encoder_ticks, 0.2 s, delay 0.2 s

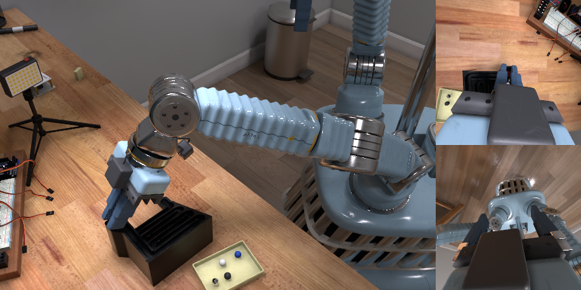R joints -78 24 -34 59 -1 115 44, 311 33 963, 0 0 -100, 0 -100 0, 94. L joints 35 33 50 44 -59 79 29, 636 511 844, 47 25 -85, 59 -80 9, 11. Torso joints 242. Camera 444 938 1410, 4 -73 -68, -100 -4 -1
1159,2319,1659,2719,2035,3359,2552,94,2447,2427,2622,2546,1374,2952,2377,11,242

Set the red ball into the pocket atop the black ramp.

1159,2319,1659,2719,2035,3359,2551,94,2449,2427,2622,2549,1376,2951,2378,26,242
